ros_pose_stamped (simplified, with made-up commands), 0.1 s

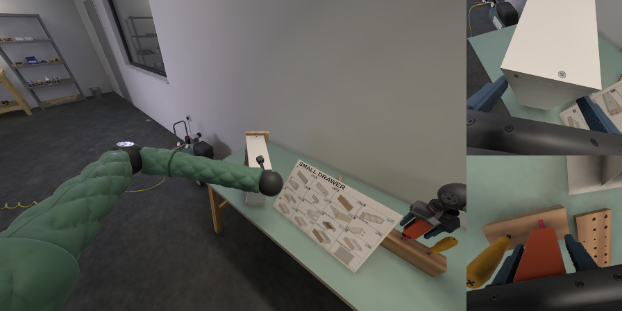R 477 -740 154, 0 0 -100, 71 71 0, 64. L 679 -131 246, 75 0 -66, 0 -100 0, 110. Base. Camera 147 -9 801, 78 0 -62, 0 -100 -1
right_pose: {position: {x: 0.4767, y: -0.7401, z: 0.1541}, orientation: {x: -0.383, y: -0.924, z: 0.000, w: 0.001}}
right_gripper: {position: 0.0639}
left_pose: {position: {x: 0.6788, y: -0.1313, z: 0.2457}, orientation: {x: -0.911, y: -0.001, z: -0.413, w: 0.001}}
left_gripper: {position: 0.1097}
base: {forward: 0.0000, left: 0.0000, turn_left: 0.000}

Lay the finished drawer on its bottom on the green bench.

right_pose: {position: {x: 0.4772, y: -0.7392, z: 0.1758}, orientation: {x: -0.383, y: -0.924, z: 0.000, w: 0.000}}
left_pose: {position: {x: 0.6628, y: -0.1314, z: 0.2605}, orientation: {x: -0.910, y: -0.001, z: -0.414, w: 0.001}}
left_gripper: {position: 0.1100}
base: {forward: 0.0001, left: 0.0000, turn_left: 0.000}
